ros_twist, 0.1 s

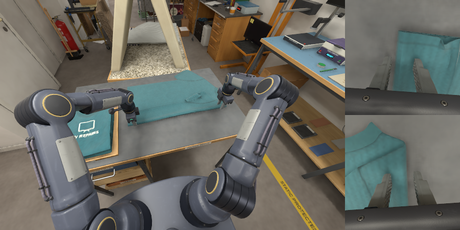R 540 -488 849, 6 0 -100, -100 0 -6, 33. L 555 86 849, 6 0 -100, 100 0 6, 33. Base. Head -15 52. Camera 46 -21 1511, 59 -16 -79, -26 -97 0

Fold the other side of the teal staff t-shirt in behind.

right_twist: {linear: {x: 0.000, y: -0.002, z: -0.043}, angular: {x: 0.00, y: -0.03, z: 0.00}}
right_gripper: {position: 0.033}
left_twist: {linear: {x: 0.001, y: -0.004, z: -0.042}, angular: {x: 0.00, y: -0.03, z: 0.00}}
left_gripper: {position: 0.033}
cmd_vel: {linear: {x: 0.000, y: 0.000}, angular: {z: 0.00}}
head: {pan: 0.00, tilt: 0.00}
